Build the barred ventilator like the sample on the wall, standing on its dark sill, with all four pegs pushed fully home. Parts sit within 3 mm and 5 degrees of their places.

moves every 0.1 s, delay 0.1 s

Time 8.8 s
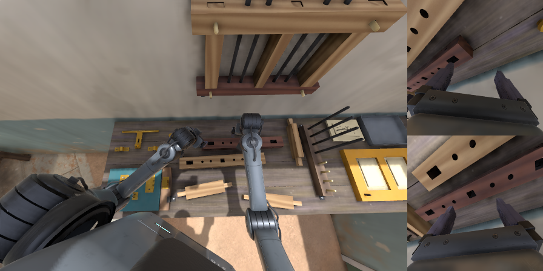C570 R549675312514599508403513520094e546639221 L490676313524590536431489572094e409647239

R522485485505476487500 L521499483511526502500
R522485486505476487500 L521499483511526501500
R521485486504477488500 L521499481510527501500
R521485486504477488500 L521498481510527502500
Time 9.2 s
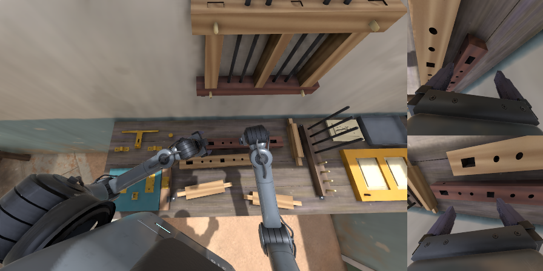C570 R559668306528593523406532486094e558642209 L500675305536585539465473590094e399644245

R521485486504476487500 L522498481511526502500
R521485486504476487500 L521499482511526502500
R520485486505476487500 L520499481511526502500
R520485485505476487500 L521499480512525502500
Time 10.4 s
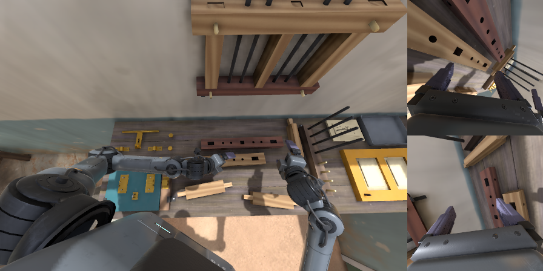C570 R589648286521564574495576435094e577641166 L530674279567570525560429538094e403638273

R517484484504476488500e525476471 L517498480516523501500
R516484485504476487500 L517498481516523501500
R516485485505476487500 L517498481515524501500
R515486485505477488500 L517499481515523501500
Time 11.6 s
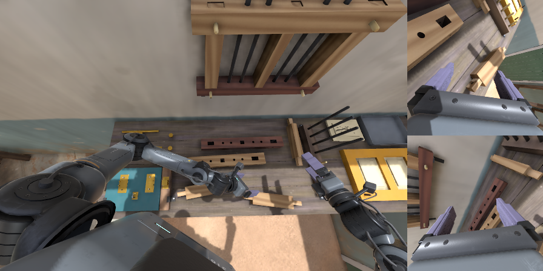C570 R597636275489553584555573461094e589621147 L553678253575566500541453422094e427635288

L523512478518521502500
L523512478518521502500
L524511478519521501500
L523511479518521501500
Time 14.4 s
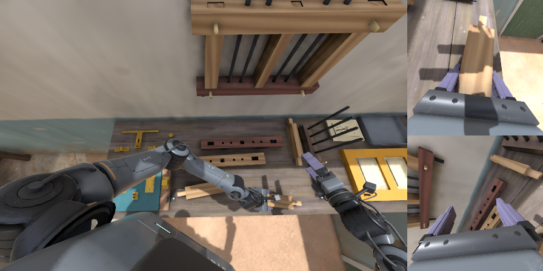C570 R597636274489553584555574461094e589621147 L582698235570571492489500401065e468629279

L500485500
L499473501498499499500
L496465504496498499500
L488461508490496499500
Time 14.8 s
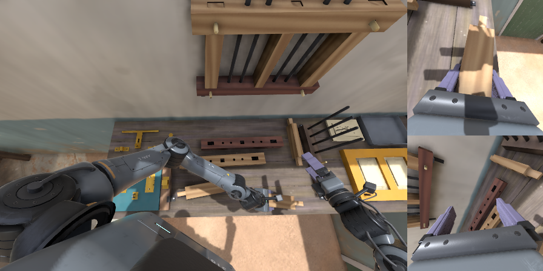C570 R597636274489553584555574461094e589621147 L581692236570571492490499400065e467628282

L480461514484493499500e466507516
L473461518479490499500
L470460520476489498500
L470460521475488498500
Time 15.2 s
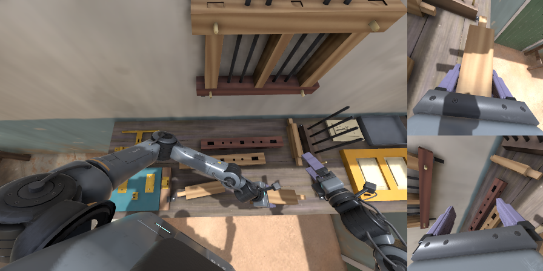C570 R597636274489553584555574461094e589621147 L573675241572568484500477403065e454630289

L470460522475488499500
L473464521476487499500
L478469521477486500500
L484475521478484502500
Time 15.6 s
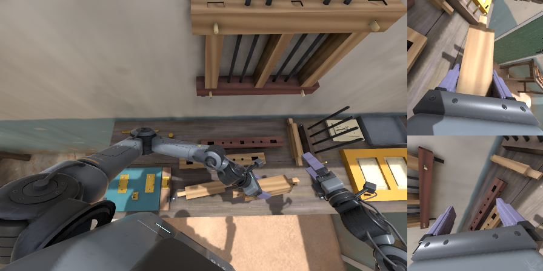C570 R597636275489553584555574461094e589621147 L560658250577558475517444419065e435631293

L489481521479483504500
L494487521480482506500
L497491520481481507500
L498492520482480507500
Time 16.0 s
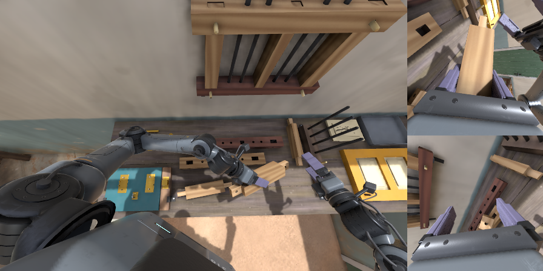C570 R597636274489553584555574461094e589621147 L554650260580556478539424448065e427631293

L498492520482481507500
L498492520482481507500
L498493521482481508500
L498493520482481507500
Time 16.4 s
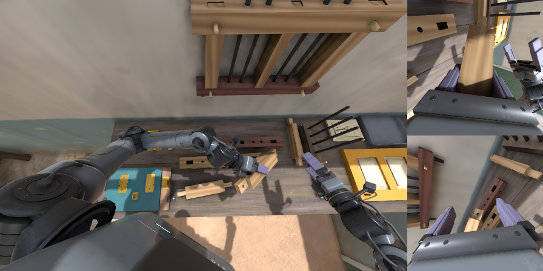C570 R597636275489553584555574461094e589621147 L553647269579560486558420485065e428631293

L500493521482481507500
L505494521481481506500
L512495522482480505500
L520497523482480504500
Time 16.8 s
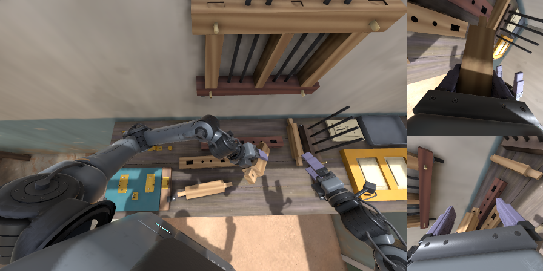C570 R602637274489553584555574461094e594622146 L558645277575565490565429526065e438631294

L527498523482480503500
L531498524482480502500
L534498525482479502500
L535499526482479502500
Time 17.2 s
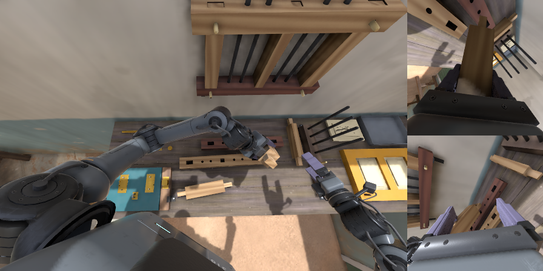C570 R597636274489553584555574461094e589621147 L564643288574567494555445563065e445629294

L535499526482479501500
L534499525482480501500
L534499525483480501500
L535499525483479501500
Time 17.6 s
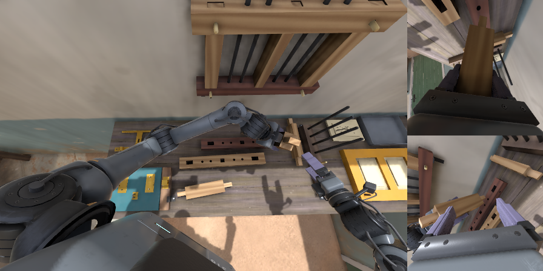C570 R597636274489553584555574461094e589621147 L580644299573568498532468589065e459625291

L534499525483480501500
L528501521485483501500
L521503517489487501500
L513507510494492501500
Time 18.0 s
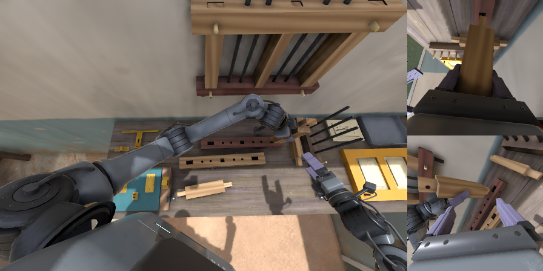C570 R597636275489553584555574461094e589621147 L594644309571570501504494600065e473618289

L506508505498496500500
L501508502
L500506501
hold
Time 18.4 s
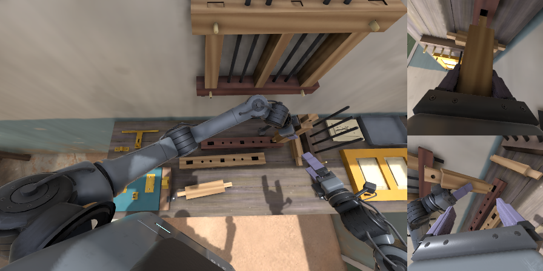C570 R597636274489553584555574461094e589621147 L597648312570571503496500600065e477616288

hold
hold
hold
L500502501
L500505501499500500500
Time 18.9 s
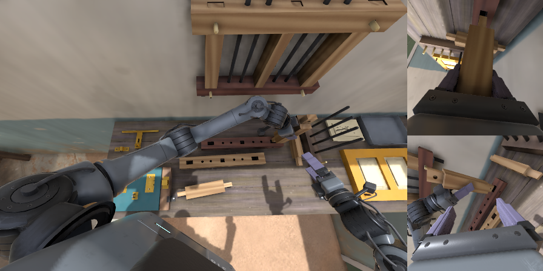C570 R597636274489553584555574461094e589621147 L598649312570571503496500600065e477616288

L500509500
L501510500
L500510500
L500507500
